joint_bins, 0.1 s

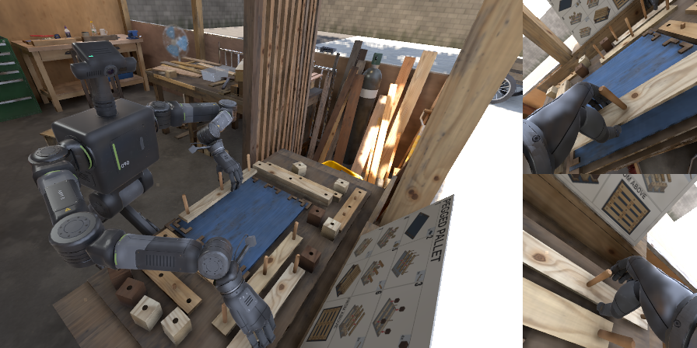R joints 90 30 -86 51 -118 60 -139, 723 -296 61, 0 -1 -100, 97 -24 0, 57, tips 15 11 124, 21 83 126, 4 83 125, -12 83 122, -27 85 109. L joints 83 58 -81 138 46 -73 71, 409 142 84, 8 -9 -99, -96 24 -10, 45, tips 15 -18 124, 21 -77 125, 4 -78 125, -12 -78 122, -27 -74 109. Torso joints 248. Base. Camera 818 -570 726, -28 77 -58, 92 38 5

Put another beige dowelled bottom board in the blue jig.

128 128 128 128 128 128 128 150 128 128 128 128 128 128 128 128 128 128 128 128 128 128 128 128 128 128 128 128 128 128 79 128 128 128 128 128 128 128 128 128 128 128 128 128 128 128 128 128 128 128
